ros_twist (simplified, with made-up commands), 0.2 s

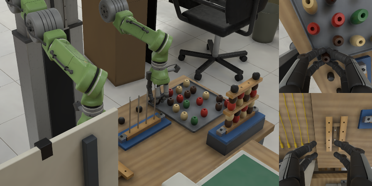R 554 -271 127, 0 0 -100, -1 100 0, 46, tips 18 -31 146, 18 31 147, -18 31 147, -18 -31 147. L 381 165 24, 0 0 -100, 94 -33 0, 0, tips 19 9 146, 18 -7 146, -18 -7 145, -18 9 146. Base. Camera 1361 -853 1019, -60 57 -57, 67 74 3

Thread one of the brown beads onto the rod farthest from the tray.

right_twist: {linear: {x: 0.000, y: 0.000, z: 0.000}, angular: {x: 0.00, y: 0.00, z: 0.00}}
right_gripper: {position: 0.046}
right_thumb: {thumb_x: 0.000, thumb_y: 0.000, thumb_z: 0.000}
right_index: {index_x: 0.000, index_y: 0.000, index_z: 0.000}
right_middle: {middle_x: 0.000, middle_y: 0.000, middle_z: 0.000}
right_ring: {ring_x: 0.000, ring_y: 0.000, ring_z: 0.000}
left_twist: {linear: {x: -0.002, y: 0.000, z: 0.032}, angular: {x: 0.00, y: 0.00, z: 0.00}}
left_gripper: {position: 0.000}
left_thumb: {thumb_x: 0.000, thumb_y: 0.000, thumb_z: 0.000}
left_index: {index_x: 0.000, index_y: 0.000, index_z: 0.000}
left_middle: {middle_x: 0.000, middle_y: 0.000, middle_z: 0.000}
left_ring: {ring_x: 0.000, ring_y: 0.000, ring_z: 0.000}
cmd_vel: {linear: {x: 0.000, y: 0.000}, angular: {z: 0.00}}
